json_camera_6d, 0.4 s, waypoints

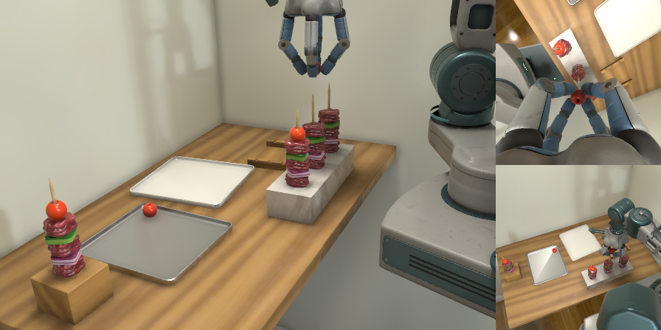R 125 -188 1017, 5 91 40, 20 -40 89, 23, tips 0 -21 157, 21 0 157, 0 20 158, -21 0 157. Base. Camera 507, -5 -91 -40
{"arm": {"position": [0.125, -0.188, 1.017], "rotation": [-0.978, -0.039, 0.204, 0.202, -0.403, 0.893], "gripper": 0.023, "thumb": [0.000, -0.021, 0.157], "index": [0.021, 0.000, 0.157], "middle": [0.000, 0.020, 0.158], "ring": [-0.021, 0.000, 0.157]}, "base": [0.000, 0.000, 0.000]}

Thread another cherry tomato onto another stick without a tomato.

{"arm": {"position": [0.147, -0.196, 1.030], "rotation": [-0.977, -0.034, 0.212, 0.208, -0.400, 0.893], "gripper": 0.008, "thumb": [0.000, -0.018, 0.155], "index": [0.015, 0.000, 0.155], "middle": [0.000, 0.013, 0.155], "ring": [-0.014, 0.000, 0.155]}, "base": [0.000, 0.000, -0.001]}
